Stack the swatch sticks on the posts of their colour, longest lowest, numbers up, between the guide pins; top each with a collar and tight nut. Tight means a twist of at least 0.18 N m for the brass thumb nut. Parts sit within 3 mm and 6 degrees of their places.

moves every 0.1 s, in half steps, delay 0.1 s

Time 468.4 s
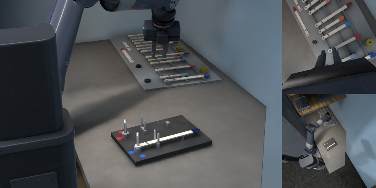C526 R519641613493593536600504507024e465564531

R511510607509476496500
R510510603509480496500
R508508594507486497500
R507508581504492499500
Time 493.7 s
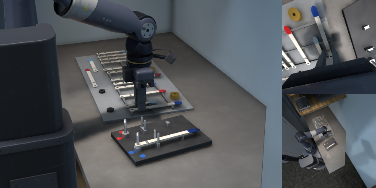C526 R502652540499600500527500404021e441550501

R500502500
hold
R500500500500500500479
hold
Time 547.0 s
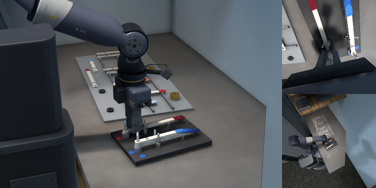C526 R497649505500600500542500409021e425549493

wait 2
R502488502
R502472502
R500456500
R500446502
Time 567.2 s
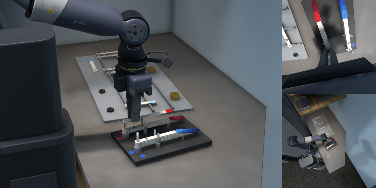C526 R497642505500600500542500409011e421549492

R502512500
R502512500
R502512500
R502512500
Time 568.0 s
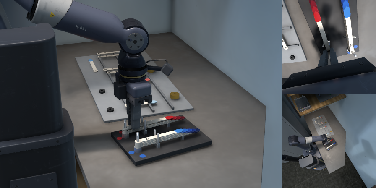C526 R497647505500600500542500409011e424549493

hold
hold
R500500500
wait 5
R502500500500500500510
hold
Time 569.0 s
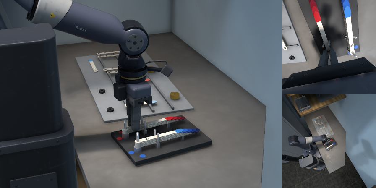C526 R497648505500600500542500409011e424549493

hold
hold
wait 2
R500488502
R500474502
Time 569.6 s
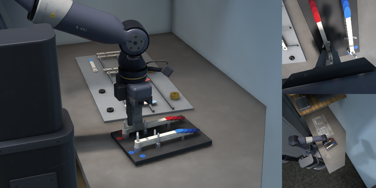C526 R497647505500600500542500409021e424549493

R500460502
R498454508
R494460529
R490476553500502500500
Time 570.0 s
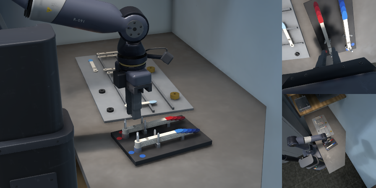C526 R497639507501600500542500409021e420549492

R485492577
R483500595502502502500
R482504602502504502500
R478506608
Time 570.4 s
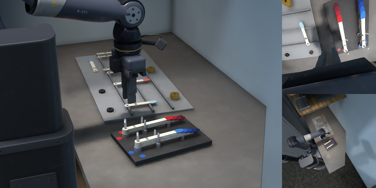C526 R494637524500600500540500409021e422549490

R478508610502504500500
R478508608502504500500
R480508608502504500500
R480508608502504500500
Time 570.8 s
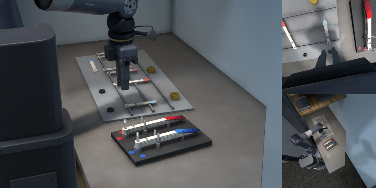C526 R490638548500600499538499407021e431549494

R480508608502504500500
R478508608502504500500
R479508606502506500500
R481508606502506500500
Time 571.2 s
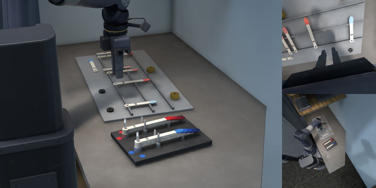C526 R485640571500600499535499406021e439550506

R480508608502504500500
R480508608502504500500
R480508608502504500500
R481508606502504500500
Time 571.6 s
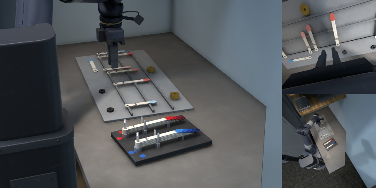C526 R481641594500600499531499405021e445554521

R479508606502504500500
R479506606502504500500
R481506604500504500500
R482508602
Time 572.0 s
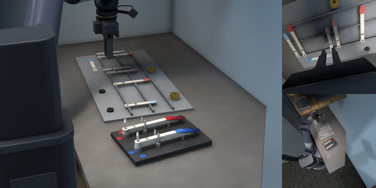C526 R477643618500600500528500404021e448562539

R482508590502502500500
R485506577
R487506561502502500500
R490508547
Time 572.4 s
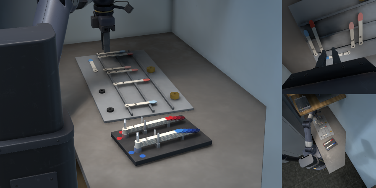C526 R474644636500600499527500404021e449575555

R495508530
R499506514
R499502506
hold
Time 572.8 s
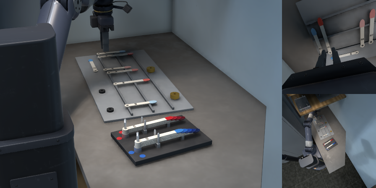C526 R473646642500600500526500404021e449581562

hold
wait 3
R499498496
hold
hold
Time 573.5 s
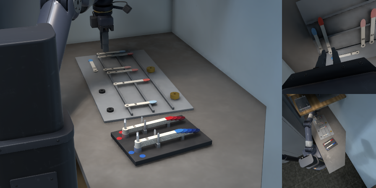C526 R473646642500600500527500404021e449581562

R500498498
hold
R500500498
R502508498
R504518501
R504524501
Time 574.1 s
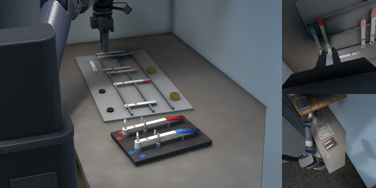C526 R473648642500600500527500404021e449581562

R502524498
R502518498
R500510498
R500504500
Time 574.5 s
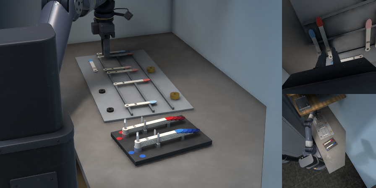C526 R474653643500600500527500404021e450582562

hold
hold
R498496498500500498479
hold
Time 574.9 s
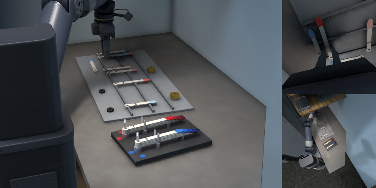C526 R474653643500600500526500404021e450583563

R500498498500500500500
hold
hold
hold
R499488496
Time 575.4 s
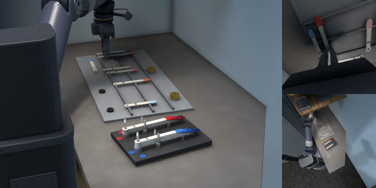C526 R474653643500600500527500404011e450582563

R500474490
R506462473
R509460449
R513466421500498500500
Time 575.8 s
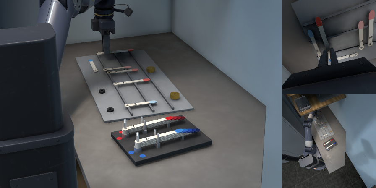C526 R474647639500600500527500404011e450579560

R518476401500496500500
R519484394
R520490392498496500500
R520492390
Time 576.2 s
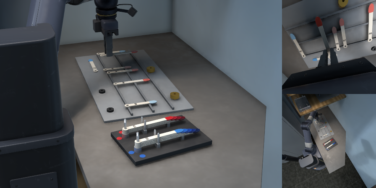C526 R478643618500600500529500404011e448565543

R520492392500496500500
R520490392500496500500
R520490392498496500500
R520492392498496500500
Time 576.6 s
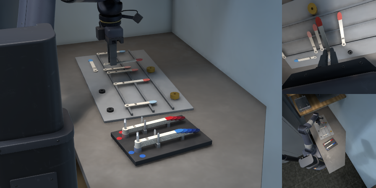C526 R482641594500600501532501405011e446555525

R519492394498496502500
R521492394498496500500
R522492392498494500500
R520492390
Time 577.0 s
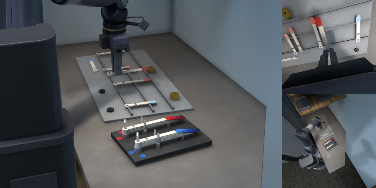C526 R486640571500600500535500406011e441550509

R520492392498496500500
R521492394498496500500
R522492392498496500500
R522492392498496500500
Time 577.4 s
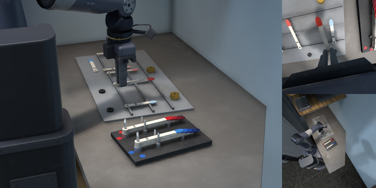C526 R490638547500600501538501407011e433549496

R519492394498496500500
R521492394498496500500
R521492396
R519494406498498500500
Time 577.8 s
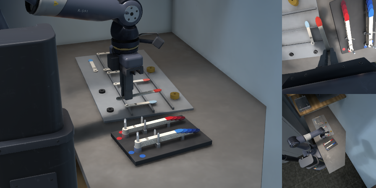C526 R493637524500600501541501409011e423549490

R516496419
R514502436498498500500
R512508454
R508512471
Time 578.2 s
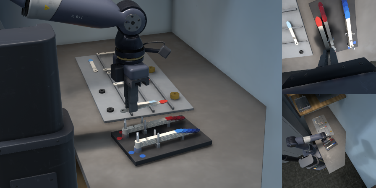C526 R496637508500600501542501409011e418550491

R505512489
hold
R500502500
R500500500
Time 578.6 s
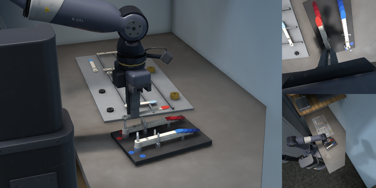C526 R497639505500600500542500409011e419550492

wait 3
R502500502
R501500504
hold
hold
